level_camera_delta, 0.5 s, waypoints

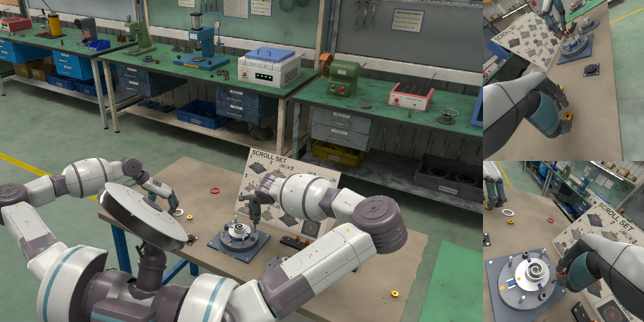R 56 990 1277, -4 100 3, -10 -3 99, 5, tips 22 45 154, 35 70 156, 9 69 154. L -339 1060 1405, 0 100 0, -100 0 -6, 31, tips 21 -32 153, 34 -83 154, 9 -84 155. Base. Camera 1104, 0 50 87, 100 0 0

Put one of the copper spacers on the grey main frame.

R499536500500500500495t501508498i498494498m500499500 L500500500500500500499t500499500i500499500m500500500 B500500500
